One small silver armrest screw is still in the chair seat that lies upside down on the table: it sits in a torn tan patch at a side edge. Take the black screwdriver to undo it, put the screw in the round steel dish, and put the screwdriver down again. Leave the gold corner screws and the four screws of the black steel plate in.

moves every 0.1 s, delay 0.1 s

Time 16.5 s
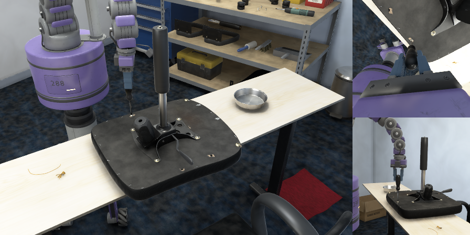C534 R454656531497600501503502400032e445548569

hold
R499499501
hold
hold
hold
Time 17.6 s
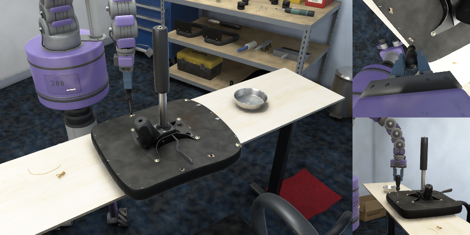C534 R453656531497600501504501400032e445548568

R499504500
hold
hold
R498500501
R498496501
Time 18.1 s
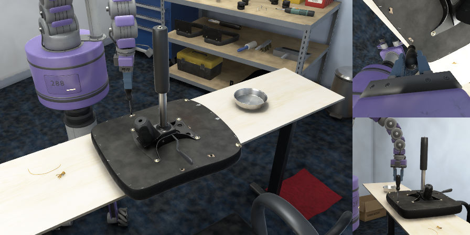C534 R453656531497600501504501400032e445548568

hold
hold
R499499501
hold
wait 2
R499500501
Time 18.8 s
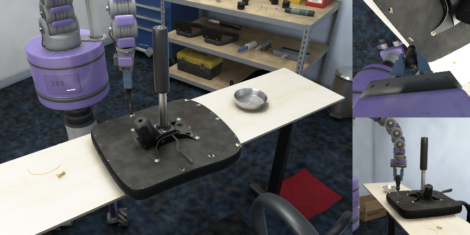C534 R453656531497600501504501400032e445548568

R500501501
R499503501
R499504500
hold
R499505500
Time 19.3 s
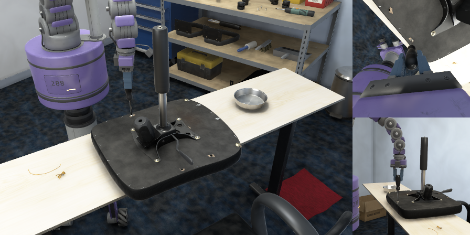C534 R453656531497600501504502400032e445548568

hold
hold
R499500501
R499496501
hold
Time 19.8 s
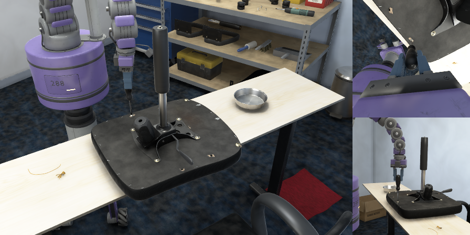C534 R453656531497600501504502400032e445548568

hold
hold
R499500501499501500500
R499502501
R499503501
R498504500
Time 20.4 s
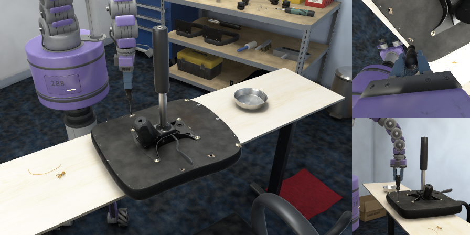C534 R453656531497600501503501400032e445548569

hold
hold
hold
R499500500
R499496500
hold
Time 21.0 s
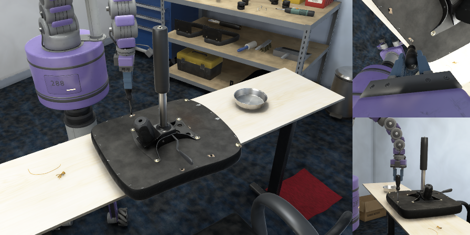C534 R453656531497600501503501400032e445548569

hold
R498499501
hold
hold
R499498501
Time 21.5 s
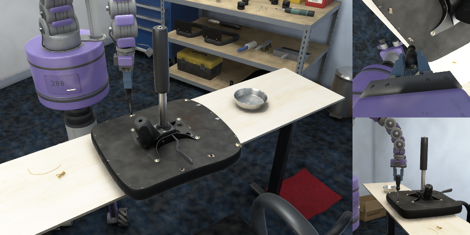C534 R453656531497600501503501400032e445548569

R499499501500500501500
R499500501
R499501501
R499502501
R499504501
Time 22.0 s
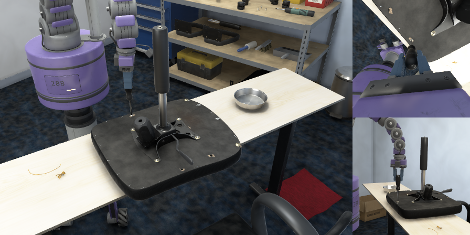C534 R454656531497600501503501400032e445548569

R498505500
hold
hold
R499505501
R499504501
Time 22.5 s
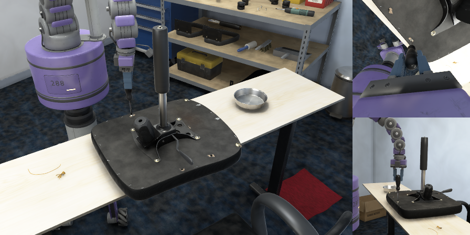C534 R453656531497600501503501400032e445548569

R499500501
R498496500
hold
R499498501
hold
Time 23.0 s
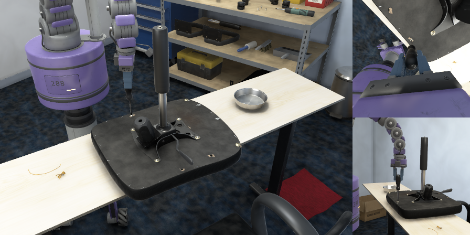C534 R453656531497600501503501400032e445548569

hold
hold
R498500501
R499503501
R499505501500499500500
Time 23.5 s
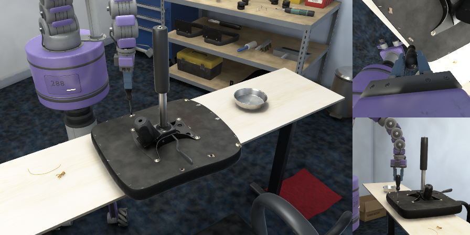C534 R453656531496600501503501400032e445548569

R499507501500496500500
R499508501500487500500
R499509501500477501500
R499510501501472501500
R499510502501469500500
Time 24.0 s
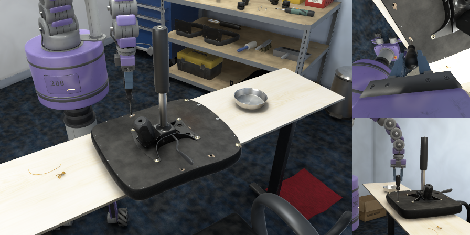C534 R453657531496600499530500404033e445547568

R498510502501467500500
R497509502501470500500
R498508501501489500500
R498508501501508500500
R498508501501511500500
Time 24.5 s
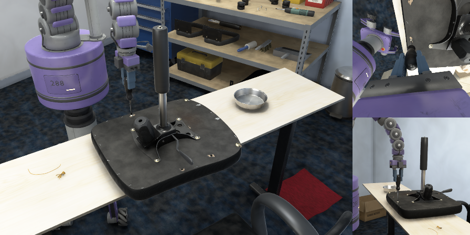C534 R454657532496600498555500417029e445546567

R498507501501506500500
hold
hold
R498508501501501500500
R498509501501497500500
R497509501501477500500
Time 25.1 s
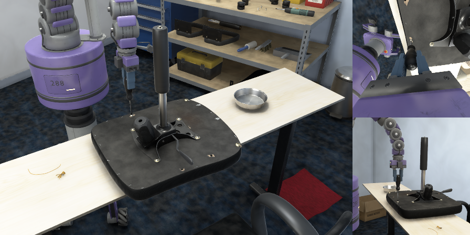C534 R454657532496600498551500414029e445547567

R497509502501462501500
R497510502502489501500
R498511501502524501500
R498511500502526501500
R497509501501511500500
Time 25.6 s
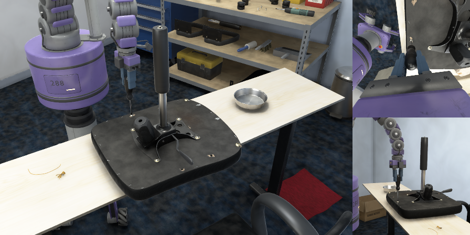C534 R454657532496600499557501418029e445547567

R497509501500503500500
hold
hold
hold
R497509501501477501500
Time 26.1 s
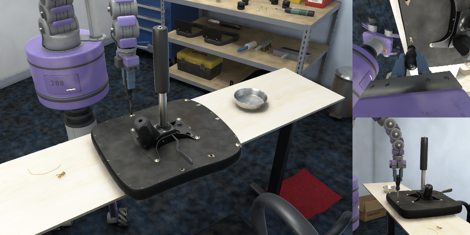C534 R454657532496600498553500415029e445547567

R497510501501460501500
R497510501501488501500
R498511500501523500500
R498511500501526500500
R497510500501511500500
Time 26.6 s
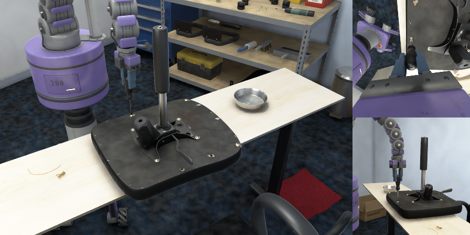C534 R454657532497600498559501420029e445546567

hold
hold
R498510501500501501500
hold
hold
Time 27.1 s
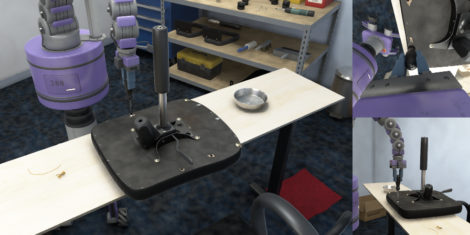C534 R454658532496600498556500417028e445547567

R496510500501477500500
R496510501501460501500
R497510501501488501500
R498511500501524501500
R498511500501526501500
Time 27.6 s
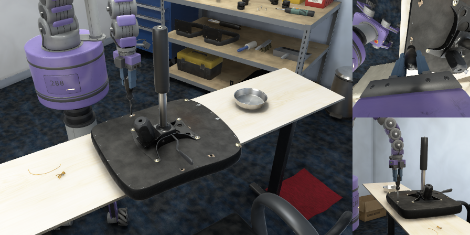C534 R454657532497600497571500430029e444546566

hold
R497510501500503500500
hold
hold
hold
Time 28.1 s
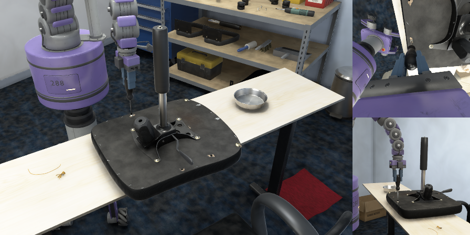C534 R454658532497600498558500419028e445546567

R496509500501476501500
R496509500501457501500
R496509501501474501500
R497510501501498501500
R498510500501506501500
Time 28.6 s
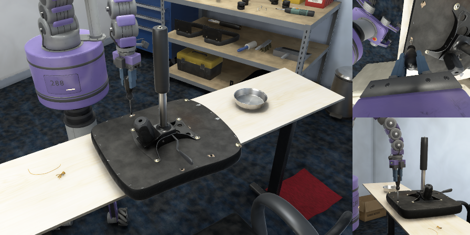C534 R453657532498600497582500443029e443544565

hold
R497510501501501501500
hold
hold
R497511500501518501500
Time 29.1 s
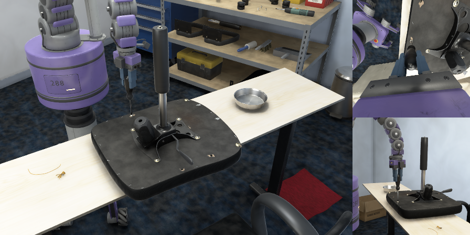C534 R453657532497600497579500439028e443545565

R498512500501532501500
R498511500501524501500
R497510500500506500500
R496510501500479500500
R496510501501462501500
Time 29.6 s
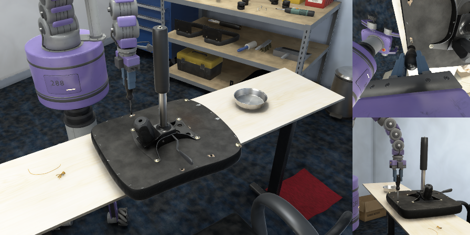C534 R454658532497600498561500421028e444546566

R497510500501489501500
R498511500501524501500
R498511500501526501500
R498510500501511501500
R497510500
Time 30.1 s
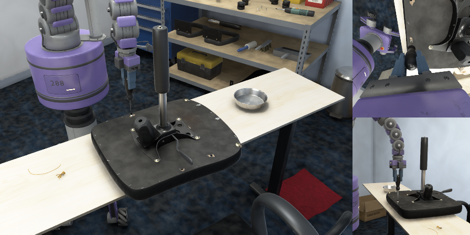C534 R454658532497600498560500420028e445547566

hold
R497510501
hold
R497510501500497501500
R496510501500476501500
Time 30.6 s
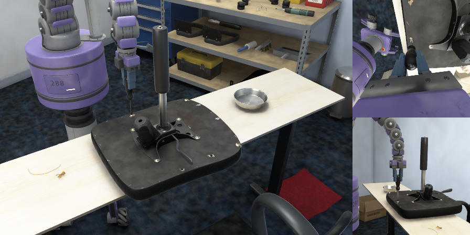C534 R454658532497600498560501420028e445546567

R496510501501459501500
R496509501501475501500
R497510500501499501500
R498510500501506501500
R497510500501503501500
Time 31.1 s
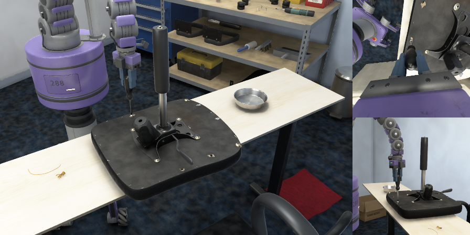C534 R453657532498600497580500440028e443545565

hold
hold
hold
R498511500501515501500
R498511500501528501500
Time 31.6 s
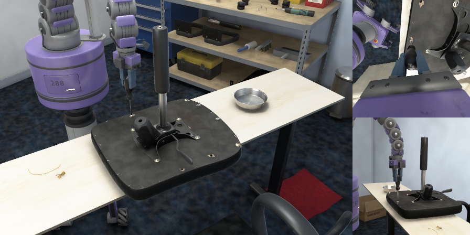C534 R453657532498600497578500438028e443545565

R498511500501521501500
R497510501500504501500
R496510501500478501500
R496510501500460501500
R496510501501475501500
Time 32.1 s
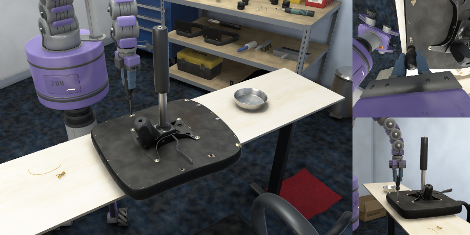C534 R453658532497600497576500435028e443545565

R497510500501498501500
R498511500501505502500
hold
R497510500501500501500
hold
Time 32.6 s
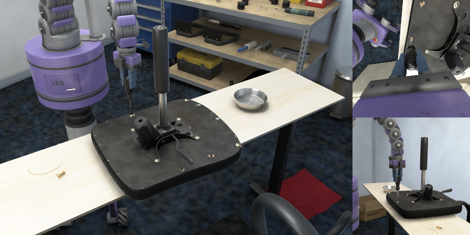C534 R454657532497600497581500441028e443545565

hold
hold
R498511500501514501500
R498511500501527501500
R498510500501520501500
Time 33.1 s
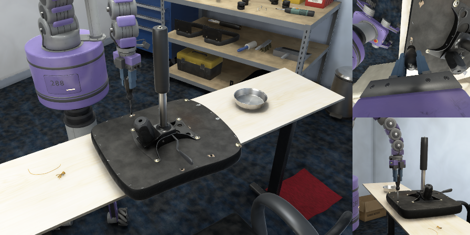C534 R454658532497600498572501430028e444546566

R497510501500504500500
R496510501500478500500
R496510501500460501500
R497509501501475501500
R497509500501498501500
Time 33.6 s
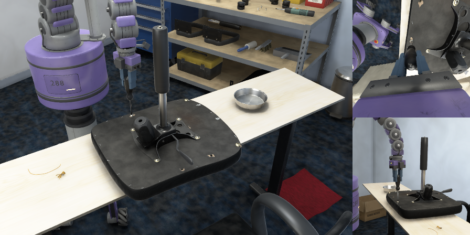C534 R453658532498600497586500448028e443544564

R497509501501506501500
R497509501
hold
hold
R497509501501482502500
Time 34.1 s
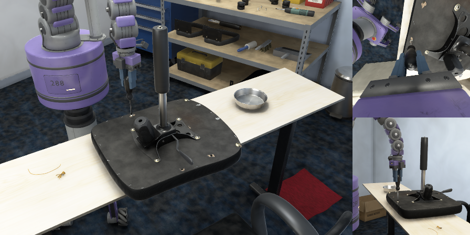C534 R453658532498600497583500445028e443544564

R496510501500464502500
R496508501500462502500
R496506500501470502500
R497504500501480502500
R496502500501487501500
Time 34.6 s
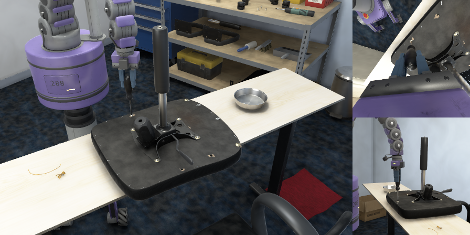C534 R453658532500600496600500496028e439542561

R496501501500493501500
hold
R497501501500500502500
hold
R497501501500498502500
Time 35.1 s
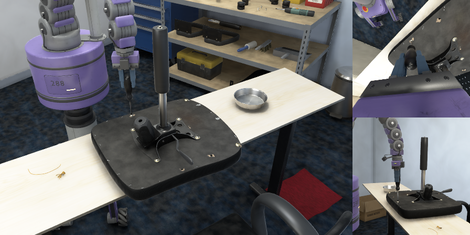C534 R453658532500600496600500502028e438542560

R497501500500488501500
R498500500500476501500
R498500499500461501500
R497500500499448501500
R497500500499443500500
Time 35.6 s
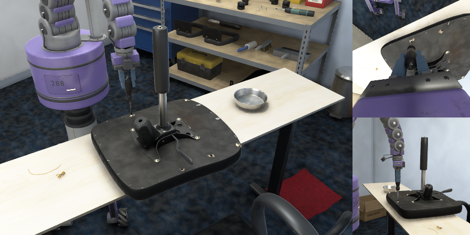C534 R453658532502600497584500554028e434541555

R497500499499442501500
R497500499499442501500
R497500499499445501500
R498500499499466501500
R498500500499487501500
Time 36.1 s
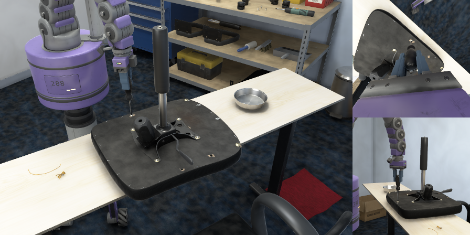C534 R452658531504600500507500600028e427541546

hold
hold
R499500500499476501500
R500500500499452501500
R500500500499443501500
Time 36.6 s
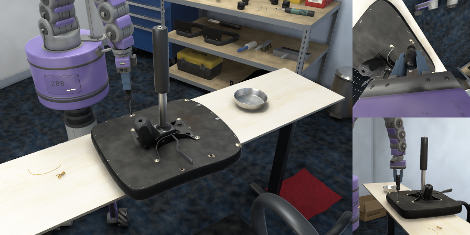C534 R453658531503600501472500596028e425541544

R499500500499441500500
R499500500499440500500
R499500500500444501500
R499500500500464501500
R499500501499486500500
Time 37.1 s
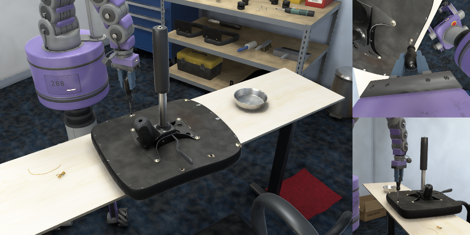C534 R453658531501600503406500533028e419545537

hold
R498500501
R498500501500497500500
R499500500500482500500
R500500501500464501500
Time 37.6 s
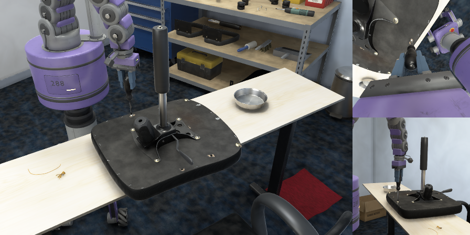C534 R453658531501600503402500520028e418545536

R500500501499450501500
R499500502499443500500
R499500501500441500500
R499500501500444500500
R499500501500464500500
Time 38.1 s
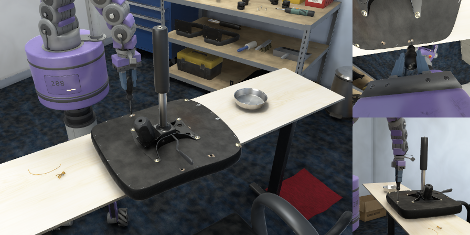C534 R454657531498600502430500429028e415550534

hold
R498500500500498500500
hold
R499499501500501500500
R499496500500508501500
R498493500500518500500
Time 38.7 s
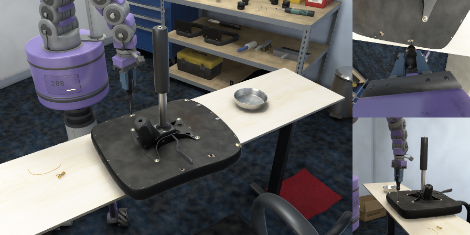C534 R454657531498600502437500422028e415550534

R498492500500535500500
R497495501500550500500
R498497501500557500500
R498498500500559499500
R498498501500560499500
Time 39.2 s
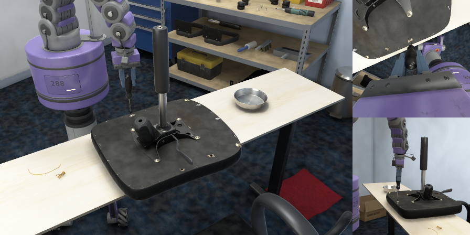C534 R454655531499600503400500491028e417545536

R497498501500559500500
R498498502500559500500
R498498502500560500500
R498498502500559499500
R498498502500559499500
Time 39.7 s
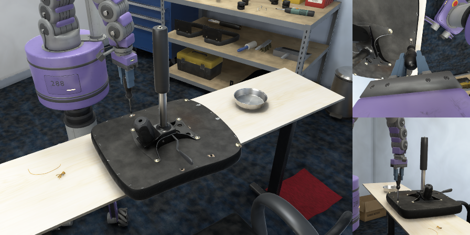C534 R453655531502600502448500585028e423540543

R499498502500560500500
R500498502500559500500
R499499502500559500500
R499498502500559499500
R499498502500559499500
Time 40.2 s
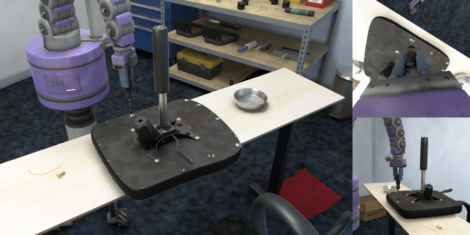C534 R453656532502600498553500585028e431539552

R499498502500560500500
R500499502501559500500
R501499502501559499500
R501498501500559499500
R501498500500559500500
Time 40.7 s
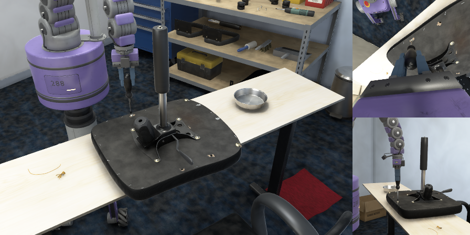C534 R453656532500600497600500490028e439541562

R500499501500559500500
R500499500500560500500
R499498500500560499500
R499499500500559499500
R498499500501559500500
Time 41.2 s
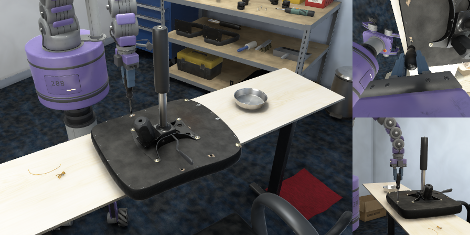C534 R454655531497600499535500406028e444546569

R498499500501559500500
R499499499500559500500
R499500501500555500500
R499500500500535500500
R499499500500513500500
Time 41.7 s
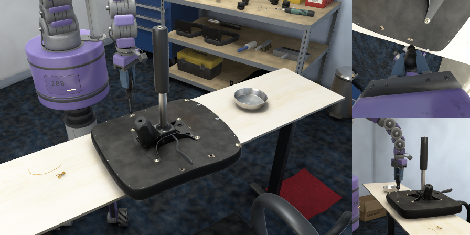C534 R453656531497600502437500422028e446551571

R499498501
hold
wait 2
R499499501
R499500501499500499500
R499500501
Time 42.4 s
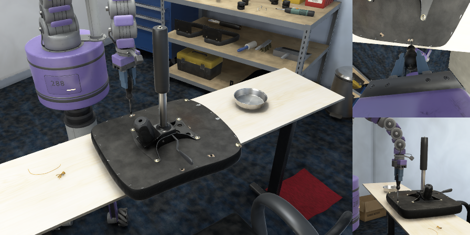C534 R453656531498600502433500425028e446551571

R499500501
R499502500
R499503500
hold
hold
